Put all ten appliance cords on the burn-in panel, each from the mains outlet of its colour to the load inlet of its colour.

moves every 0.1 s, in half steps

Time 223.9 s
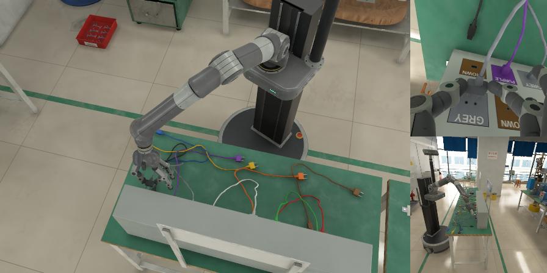C561 R423873404497593464600501494031t500471675i530592677m500525678r470592677e506767467

R492498473
R493500480
R494502482
R494498482
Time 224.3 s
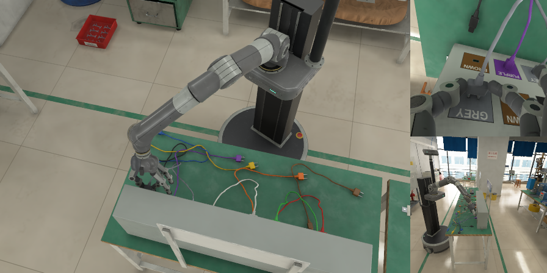C561 R421873399497593464600501493031t500471675i530594677m500525678r470594677e504771466

R494498482
R494500478t500520493i500501500m500469487r500501499
R495502476t500524491m500464483
R496500474t500527489m500459479
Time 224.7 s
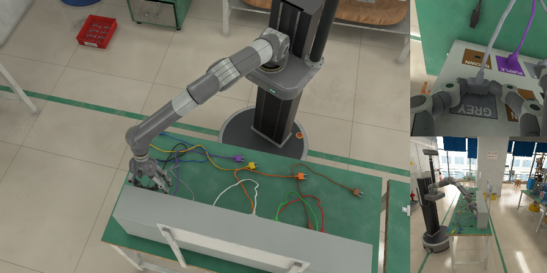C561 R420873396497593464600500493030t500471675i530595676m500524677r470594676e503774465

R495500476t500530487m500454475
R495500476t500533485m500450471
R496500479497500501500t500534484m500448468
Rt500534484r500499501
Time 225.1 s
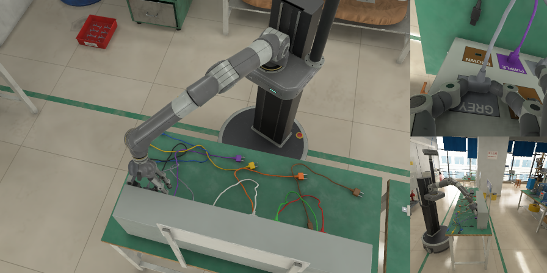C561 R420873394497593464600500493029t500473674i530595677m500525677r470596675e502776464

hold
hold
hold
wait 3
R502498490
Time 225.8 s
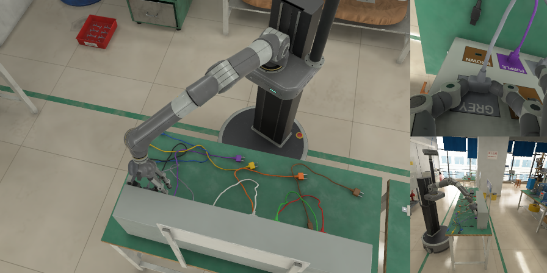C561 R419873394498593464600500493029t500473674i530595677m500525677r470596676e502776464

R503498497t500526490m500458479
R504500500t500509497m500484495r500499500
Rt500499500m500501500r500501500
Rt500499499m500502500
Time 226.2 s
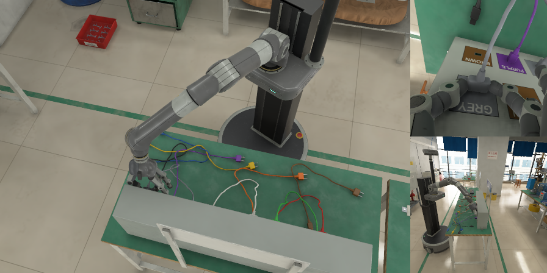C561 R420873395497593463600500493032t500471675i530595677m500526678r470595676e503774465

R501500498
R504500506500504500500
R507502514500506500500
R508502521500506500500t500502500
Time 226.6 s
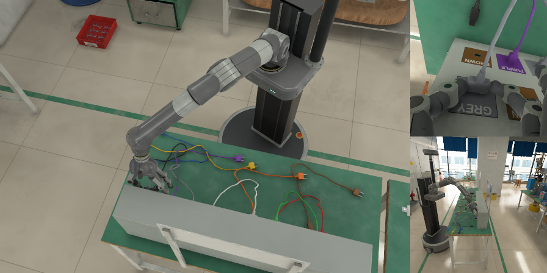C561 R421874396496593463600500491035t500469674i530595677m500528678r470597676e504773465

R506502522500506500500
R507502520500506500500
R507504518500506500500t500502500
Re501486507
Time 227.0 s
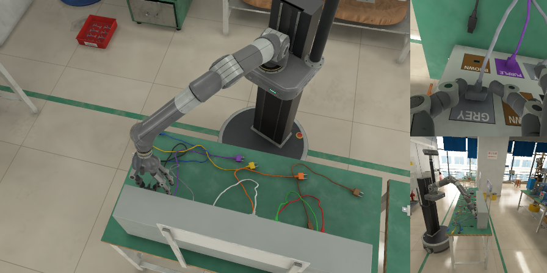C561 R422874400494593463599500486034t500471674i530595677m500527678r470597676e507769465

R500500504
R499500502500500500500
Rt500501502i500530480m500497501r500528481
R501498498m500496501
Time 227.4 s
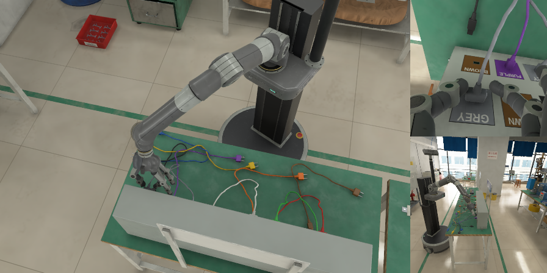C561 R422874401494593463599501486032t500472675i530602673m500527678r470604672e506768466

Rt500502501m500496500
Rt500499500m500494499
Rm500494500
Rm500495500
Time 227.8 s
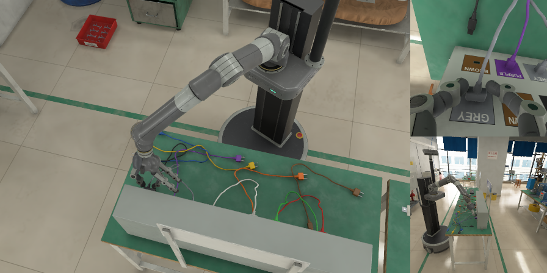C561 R422874401494593463599501486026t500472676i530624657m500520678r470624657e506768466

Rm500495500
Rm500495500
Rm500495500
Rm500495500
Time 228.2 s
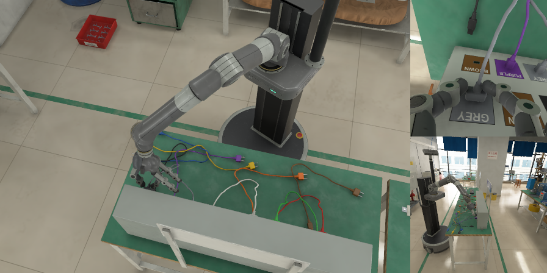C561 R422874401494593463599501486021t500471676i530625657m500515678r470624657e506768466

R500500500m500495500
Rt500508498i500498502m500487495r500498502
Rt500521492i500493506m500469482r500495505
Rt500533485m500455468r500493506
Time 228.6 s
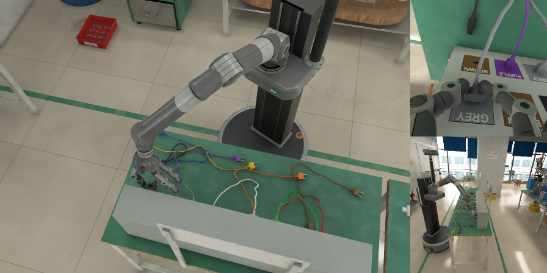C561 R422874401494593463599500486008t500477674i530622659m500508676r470623659e506768466

Rt500531484i500492506m500455465r500492506
Rt500531485i500492506m500455466r500492506
R496496498i500492506r500492506
Ri500492505r500492505
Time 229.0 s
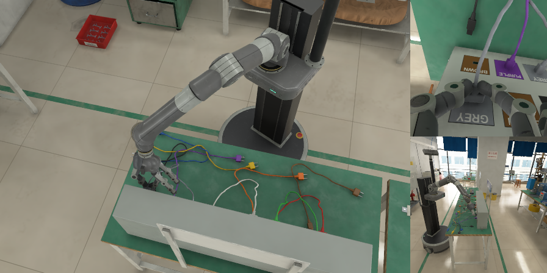C561 R422875401494593464599500486005t500480673i530612667m500507675r470613667e506768466

R497496497i500492505m500454466r500492505
R498496490i500492505r500492505
R499496482i500492505r500492505
R499496476i500493504
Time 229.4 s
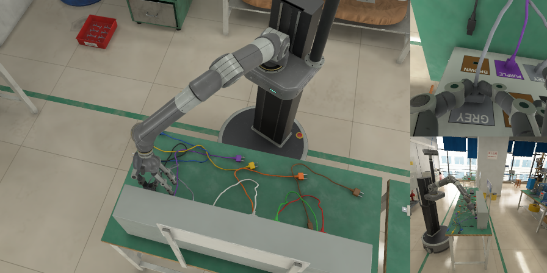C561 R422875401494593464599500485004t500480673i530603673m500507675r470603673e506769465

R500496470
R500496463
R502496460
hold
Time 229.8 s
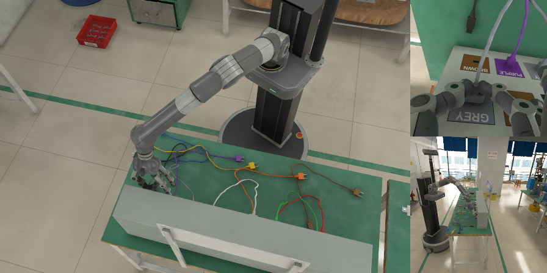C561 R422875399494593465599500484005t500480673i530599675m500507675r470600675e506770464

R503496467
hold
hold
R507496483
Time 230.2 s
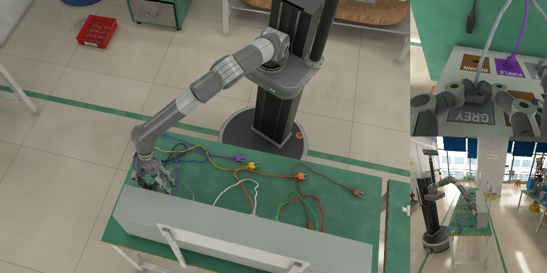C561 R422875399494593465599501484004t500480673i530599675m500507675r470600675e507770464

R510496498i500499500m500455467r500500499
R511496500t500523490i500506497m500466478r500507496
R509498499t500509498i500516490m500493495r500518488
Rt500499501i500516490m500513502r500521486
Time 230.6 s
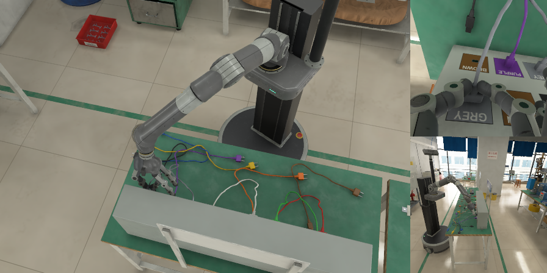C561 R423874399494593464599501485006t500478674i530608670m500507675r470611668e507768465

R506498496t500498502i500516489m500516503r500518486
Ri500514489m500517503r500510492
R505496498t500497501
R513480514t500487500m500512500r500504497
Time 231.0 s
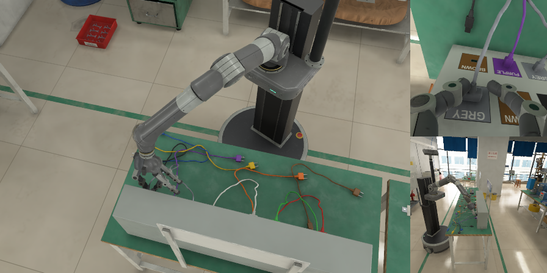C561 R424874400494593463599501486028t500474676i530621660m500525678r470624658e507767465

R526464531498494499500t500486500i500504496r500502498
R552466546500476500500t500490500m500507500
R574484551500454500500t500498500m500503500
R589508542501444498500t500500499i500503497m500502500
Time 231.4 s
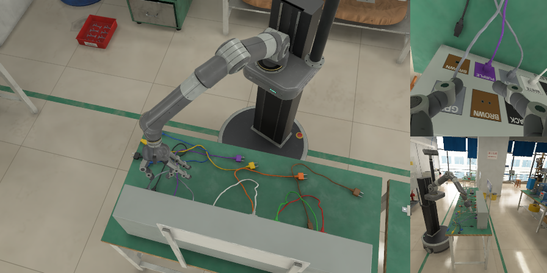C561 R437868410502593462600501509046t500463676i530621660m500533678r470623659e512755471

R594524535501444498500t500501500
R596534530501444498500
R594536529501442498500
R594536529501442498500i500503497
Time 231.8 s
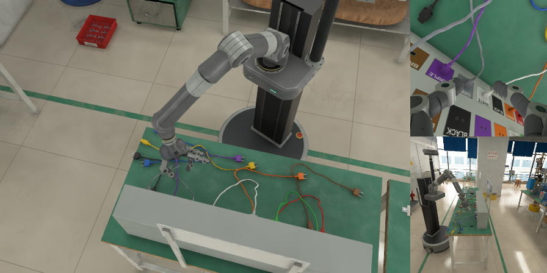C561 R458875417518593467586501550047t500464676i530620661m500534678r470623659e514750474

R596534530501444498500
R596532530503444499500
R595534527503444499500i500503497
R595536527501444498500
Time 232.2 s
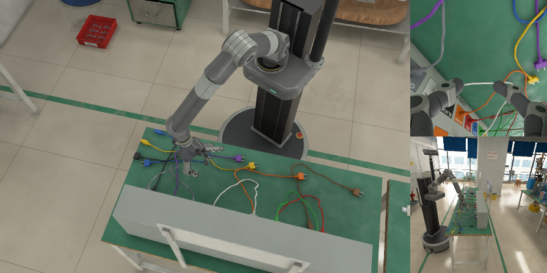C561 R480883423530593478557501582047t500464676i530619662m500534678r470623659e518748473

R595534527501444498500i500503497
R594534529503444499500i500503497
R597534528503444499500i500503497
R597534528501444498500
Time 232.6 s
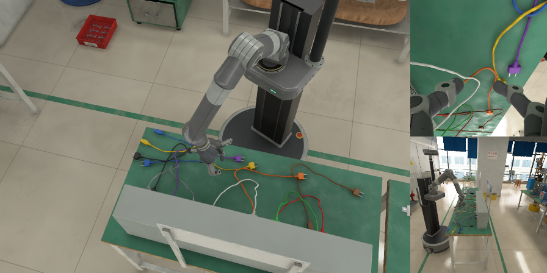C561 R501891430537593494517500599047t500464676i530616664m500534678r470623659e523748470

R597534528500446500500
R597534528502446501500
R596536525502444501500i500506495
R586546521500446500500
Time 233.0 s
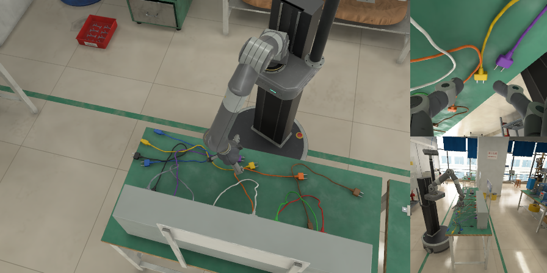C561 R522899437536593510474500597047t500464676i530617664m500534678r470623659e532749466

R571554522500452500500i500505496e524526469
R547552513502464501500i500505496e512532471
R524546506502478501500i500505496e505532474
R508526501500490500500i500505496e500520485
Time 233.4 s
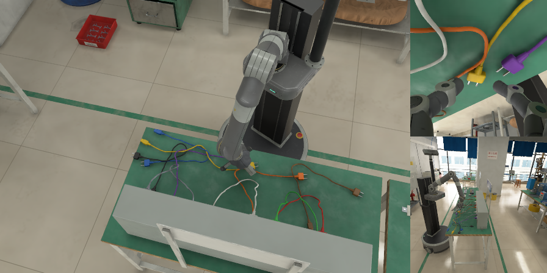C561 R531910439533593519452499588047t500464676i530622659m500534678r470623659e535756459

R502508501e500506496
hold
Ri500502498
R500500500
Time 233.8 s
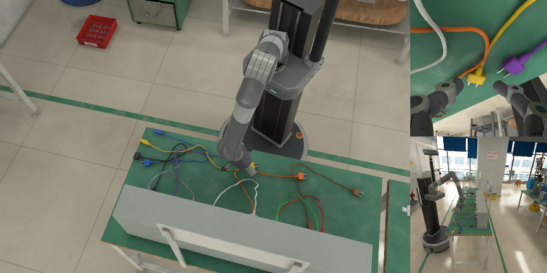C561 R531910439532593518452500588047t500464676i530623659m500534678r470623659e535756458

R506510502500502500500
R511520505500504500500
R513526505
R511526505500502500500
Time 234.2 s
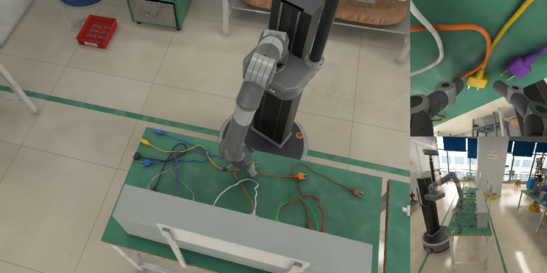C561 R533915440533593518453499588047t500464676i530623659m500534678r470623659e535759457

R507524505
R501520503
R500510500
hold
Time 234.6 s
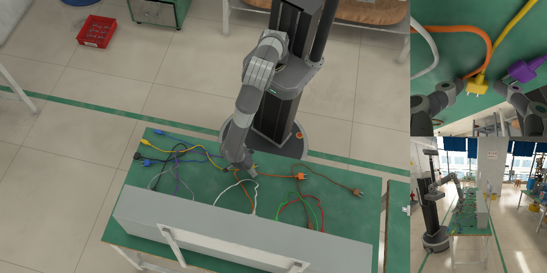C561 R534918441533593518454500589046t500464676i530623659m500534678r470623659e534761455

hold
Rt500505500i500502498m500495500r500502498
hold
Rt500505500m500495500
Rt500506500m500495500
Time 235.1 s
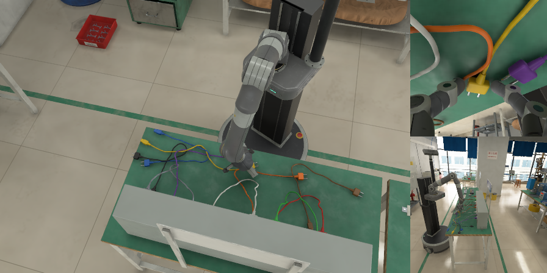C561 R534918441533593517454500589039t500467676i530622659m500529678r470622659e534761455

Rm500495500
Rt500506500m500501500
Rt500501500m500499500
Rt500515495i500501499m500477492r500501499
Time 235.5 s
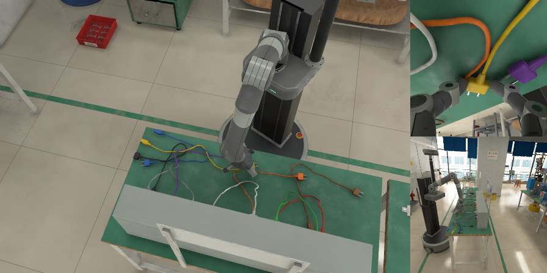C561 R534918440533593517454500589036t500469677i530622659m500529679r470622659e534761456

Rt500529488i500497502m500457480r500497502
Rt500539481i500494505m500446467r500494505
R502494501502502501500i500493506r500493506
R500476500i500495504m500447468r500494504
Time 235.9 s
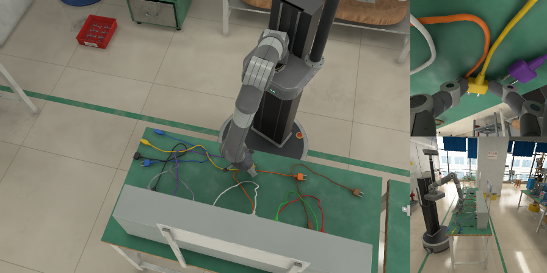C561 R534917441533593518454499589030t500472675i530614666m500525677r470614666e534761456

R503454493501510498500t500532485i500494504m500453474r500494504
R508436482502522496500t500527489i500492505m500459480r500492505
R511426474500534494500t500522492i500493504m500467486r500492505
R516420468502542490500t500523492i500499500m500465485r500492504
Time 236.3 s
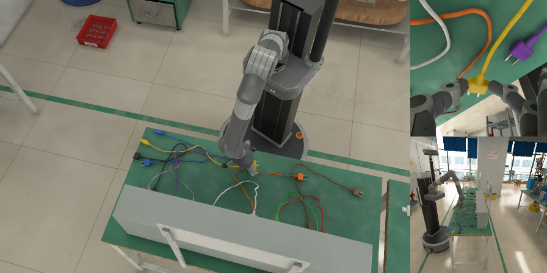C561 R536904437538592512469500595030t500472675i530602674m500525677r470605672e536752462

R517418466500546489500t500527490i500505497m500460481
R517420464500546489500t500530487m500455476r500497502
R522422464498546488500t500534485i500507495m500451473r500496502
R528424464498546490500t500537482m500447468r500497501
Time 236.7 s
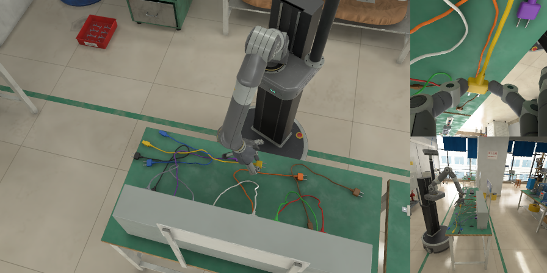C561 R540887429546589497505501600030t500472675i530604673m500525677r470600675e537740472

R536426461498544490500i500504497r500499500
R548430459495542491500r500499500
R558438455496534494500r500497501
R567444455499524497500
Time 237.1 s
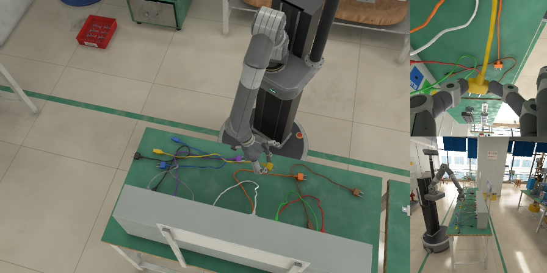C561 R550871419547586480536502593030t500472675i530602674m500525677r470596676e543731484

R577452452499516497500
R585460453499512497500
R588468457500510500500
R590472458500510500500
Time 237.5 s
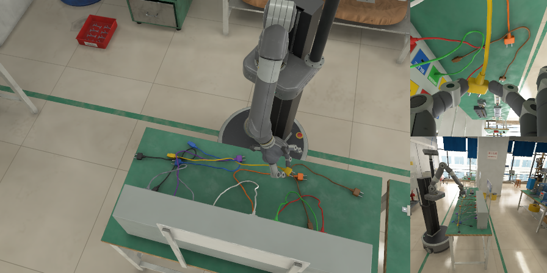C561 R569862409545586475545502589030t500472675i530602674m500525677r470595676e552727488

R590474456498512499500
R590476456498512499500
R591476458500512500500
R591476458500512500500
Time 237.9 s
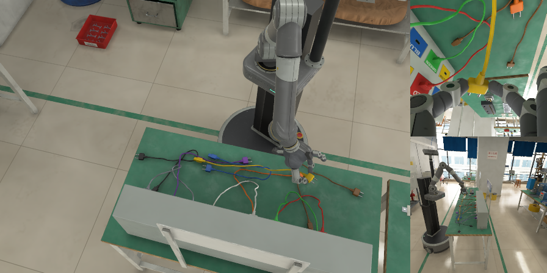C561 R589857400543585471553502584030t500472675i530602674m500525677r470595676e560726488

R587476459498510499500
R583478459498510499500
R571480465500510500500
R557484474500506500500t500533485m500451472r500499500
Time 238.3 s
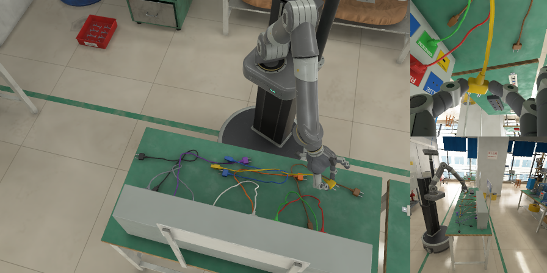C561 R607852391541586468560502580030t500472675i530602674m500525677r470595676e569728487

R535490484497504501500t500536483m500447468
R513496495
Rr500501500
hold
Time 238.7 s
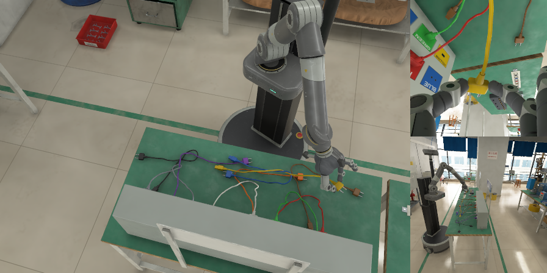C561 R612851389540585466562503579030t500472675i530602674m500525677r470594676e572728487

hold
R525498513502498501500
R554498527504494502500
R575500538505492504500
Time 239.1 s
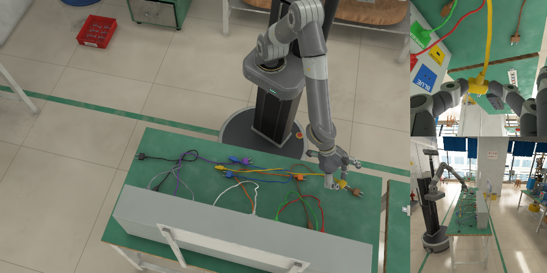C561 R618850392540586468560502580030t500472675i530602674m500525677r470595676e574728488

R584508542507492505500
R582528541507492505500
R572552535507492505500
R547576522505492504500
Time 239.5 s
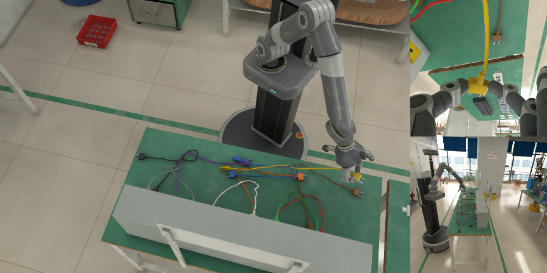C561 R635857401538589475555500584030t500472675i530602674m500525677r470595676e583730488

R521594511505492504500
R506600502507492505500
R500602500507492505500
R500604500504492506500
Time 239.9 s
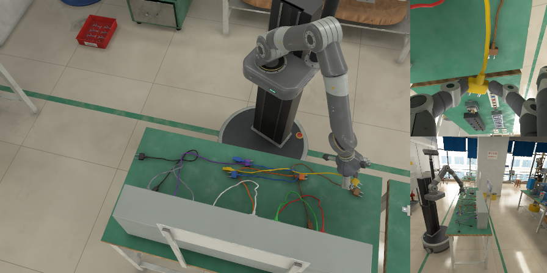C561 R638879402536591481550499587030t500472675i530602674m500525677r470595676e588741475

R500604500504492506500
R498602499505492504500e508566440
R498600499505492504500e504570443
R498592499503494503500e505566452
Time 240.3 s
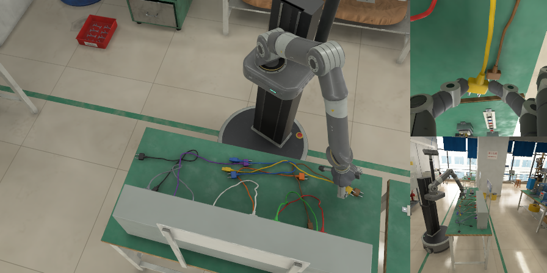C561 R638902402533594487544497590030t500472675i530602674m500525677r470595676e592756462

R500580500501496503500e506560461
R499560502e501544472
R499540502t500528489i500505497m500457479e497530481
R500520500t500510497i500502499m500484495e496516490
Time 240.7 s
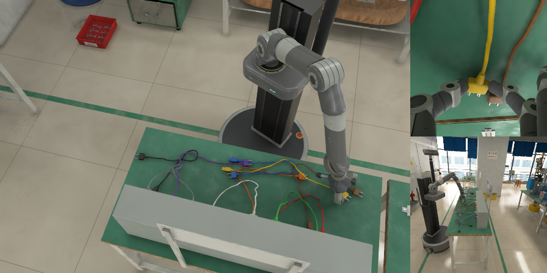C561 R638916402532594488542497591030t500472675i530602674m500525677r470595676e592766456

Rt500499500i500501500m500501500e497504497
Rt500498500i500499500m500502500
Rt500497500m500502500
Rt500496500i500497502m500502500
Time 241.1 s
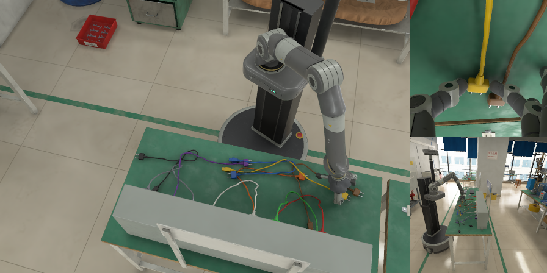C561 R638917402532594488542497591035t500470675i530601674m500528678r470595676e592767455

Rt500494500i500510494m500506500r500515492
Rt500496500i500515490r500520489
Rt500497500i500518487r500519488
Rr500515489
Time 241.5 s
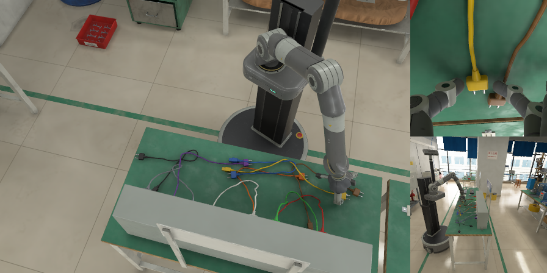C561 R638917402532594488542497591046t500465675i530614666m500534678r470613667e592767455

R497496501i500509493r500511491
R493482506498498499500
R490468509i500504496r500504497
R488466508497496497500
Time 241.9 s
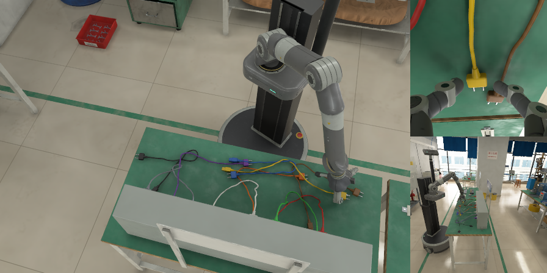C561 R637913403532594487542498591047t500464675i530622659m500534678r470624658e590763456

R490472509496494494500r500501499
R494484504
hold
Rr500503497
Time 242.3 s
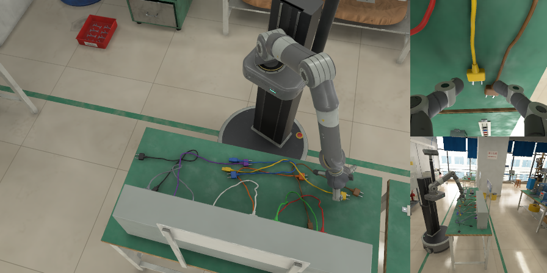C561 R635909404535593486539499592047t500464675i530624657m500534678r470622660e585760456

R500500500
R494498504t500503500m500496500r500503497
R480490522t500504500m500495500
R464478539m500495500
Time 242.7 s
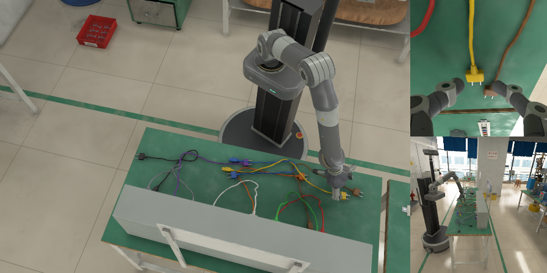C561 R634909406535593486539499592042t500466675i530624657m500531678r470621660e583759457

R450458551t500504500m500496500
R448440550m500495499
R463420536t500514496i500495504m500478493r500501499e473428558
R475408524502506501500t500503500i500500501m500495499r500504496e497424573
